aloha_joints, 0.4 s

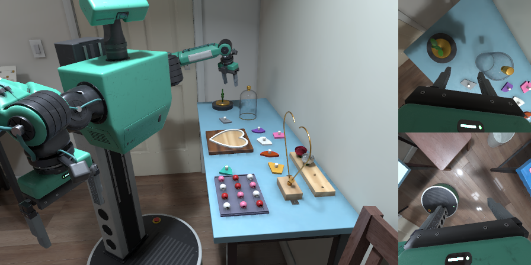R joints 21 126 -20 129 120 -73 21, 344 -463 285, 0 0 -100, 0 -100 0, 110. L joints 102 136 -88 118 76 -96 53, 148 724 190, 6 22 -97, 96 -27 -1, 66. Torso joints 589. Base. Camera 760 -679 654, -46 77 -45, 87 49 -5
[1.788, 2.379, -1.542, 2.057, 1.318, -1.669, 0.928, 0.60, 0.371, 2.200, -0.357, 2.251, 2.091, -1.282, 0.372, 1.00, 0.589, 0.000, 0.000, 0.000]

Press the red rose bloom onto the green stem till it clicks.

[1.720, 2.190, -1.539, 2.128, 1.439, -1.707, 1.269, 0.60, 0.374, 2.203, -0.352, 2.247, 2.098, -1.289, 0.368, 1.00, 0.585, 0.000, 0.000, 0.000]
